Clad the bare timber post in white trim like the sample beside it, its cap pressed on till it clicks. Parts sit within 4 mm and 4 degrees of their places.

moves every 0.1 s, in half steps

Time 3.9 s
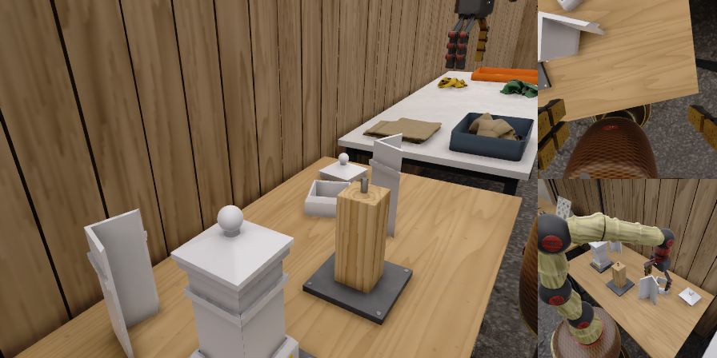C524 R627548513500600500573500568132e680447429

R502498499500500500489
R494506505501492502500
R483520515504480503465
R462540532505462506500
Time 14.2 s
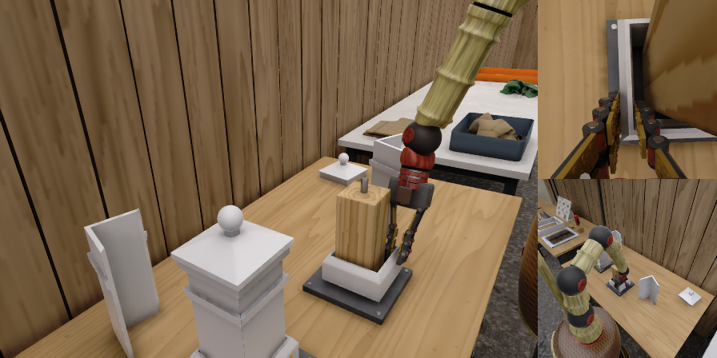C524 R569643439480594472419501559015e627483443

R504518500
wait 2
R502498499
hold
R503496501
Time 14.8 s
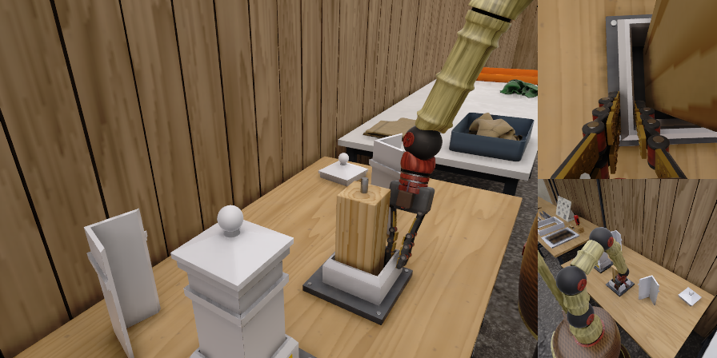C524 R569645439480594472419500559015e626485444

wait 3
R502498499500500500510
R502496499500500500506
hold
hold
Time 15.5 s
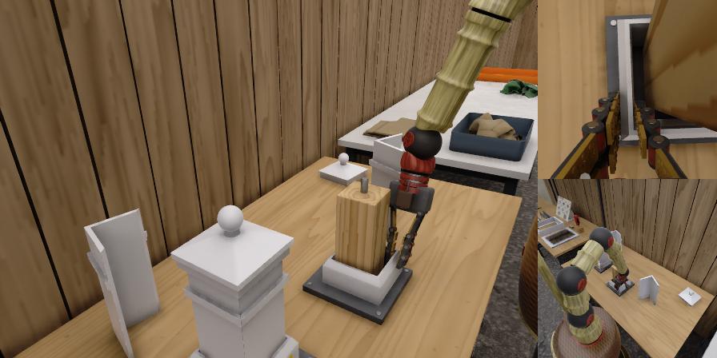C524 R569645439480594472419500559018e626485444

hold
hold
hold
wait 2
R506482504
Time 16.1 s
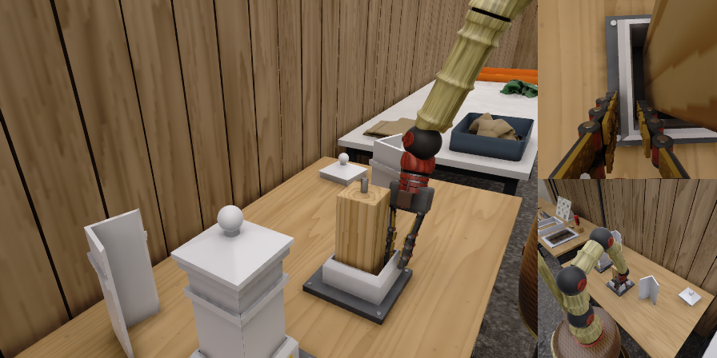C524 R569645439480594472419500559021e626485444

R512462510
R516434519
R521416528502504499500
R518404545504518496500
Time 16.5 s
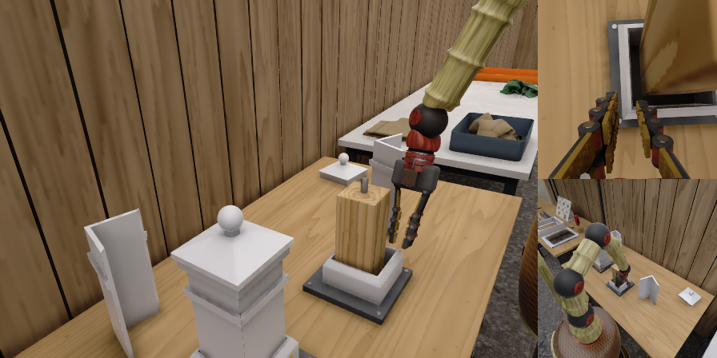C524 R573631443479594474421500561021e633476443

R515404557507532492504
R509402572510538488500
R506402580512538487505
R502400584510532488500
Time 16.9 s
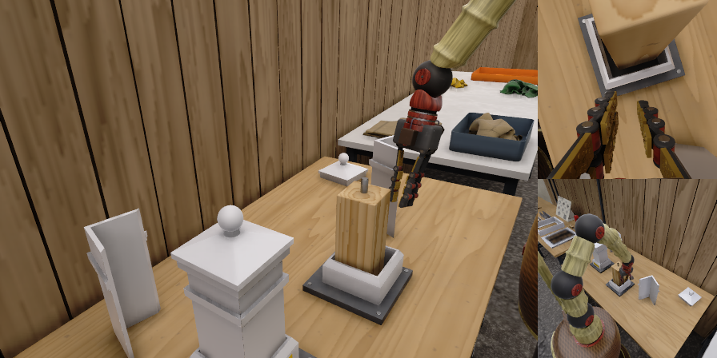C524 R574611458480597485439500579026e644462442

R501402582509526487500
R498402586507516487500
R497404589508508489500
R500410594508504489500
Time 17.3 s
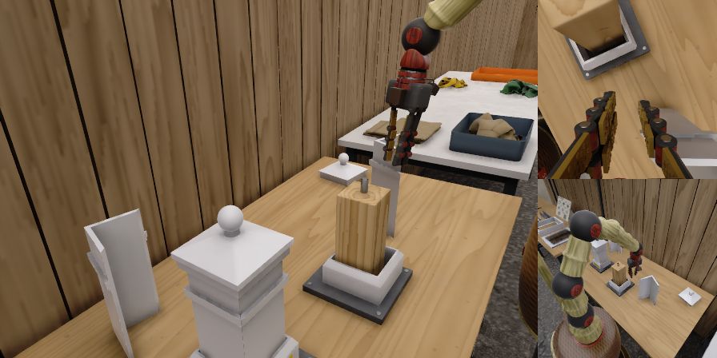C524 R573591476486599492447500585026e652456442

R504416597507504487500
R512426604507504487500
R516434608507504487500
R521446608508504489500
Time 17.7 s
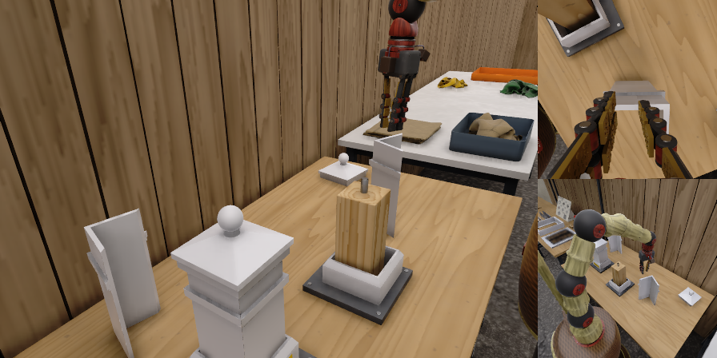C524 R575577497495600496450501586026e653455446

R520460602508504489500
R519490582506504490500
R514516560
R511532535503500496500
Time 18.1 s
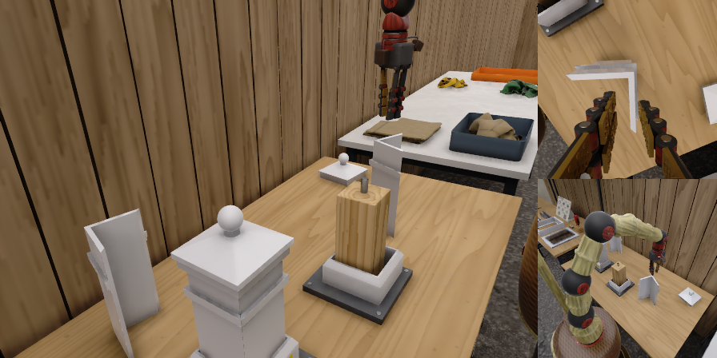C524 R578576512499600499452501588026e649457453

R505530515504500498500
R504518503
hold
hold
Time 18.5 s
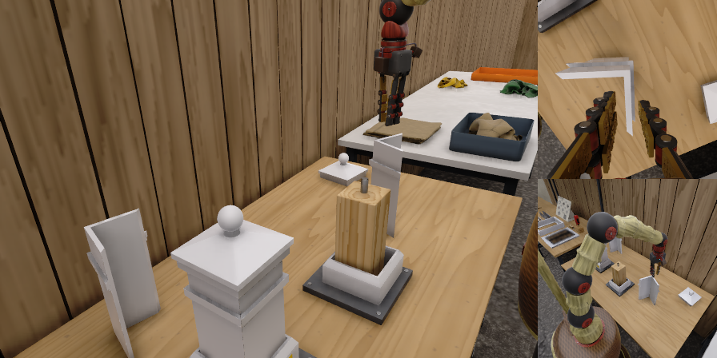C524 R578580514500600500452500587026e648459455

hold
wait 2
R503498501
hold
hold
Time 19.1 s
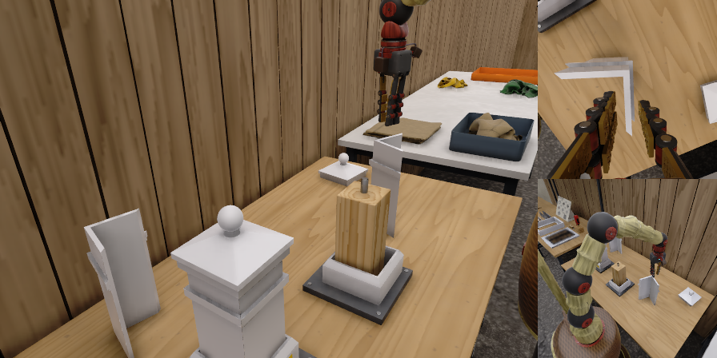C524 R578581514500600500452500588026e647459455

hold
R504512500
R503528501
R502544499498500501500
R500550500499500503497
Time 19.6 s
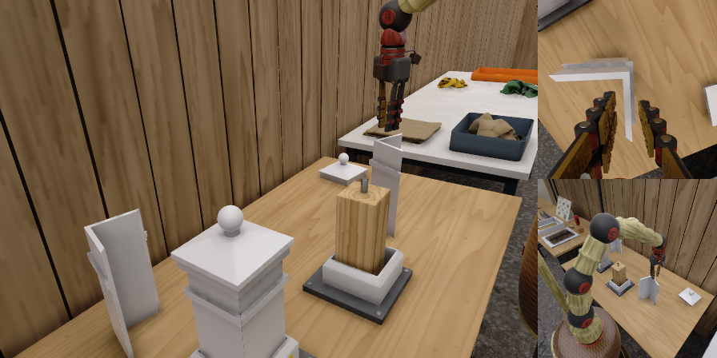C524 R578585514501600500452500588026e645460457

R504552498
R504548498500500500496
R504538498
R503528501
